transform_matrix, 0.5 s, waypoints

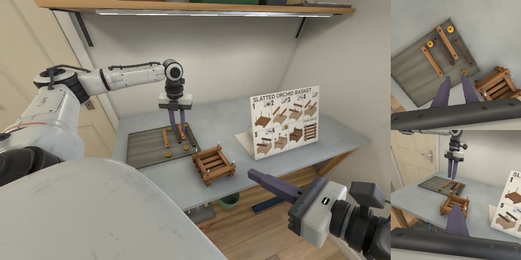R 395 75 181, 19 89 -42, 98 -21 0, 0. L 424 438 132, 0 0 -100, 61 -79 0, 30. Base. Head 43 40. Camera 132 58 520, 56 52 -64, 68 -73 0
right matrix: 0.086 0.977 0.194 0.395 0.413 -0.212 0.886 0.075 0.907 0.004 -0.422 0.181; gripper: 0.000
left matrix: 0.790 0.613 -0.004 0.424 0.613 -0.790 -0.005 0.438 -0.006 0.001 -1.000 0.132; gripper: 0.030
base: 0.000 0.000 0.000
head: 0.751 0.699

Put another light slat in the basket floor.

right matrix: 0.087 0.977 0.194 0.395 0.413 -0.212 0.885 0.075 0.906 0.003 -0.422 0.181
left matrix: 0.516 0.857 -0.002 0.408 0.857 -0.516 0.004 0.534 0.002 -0.004 -1.000 0.095
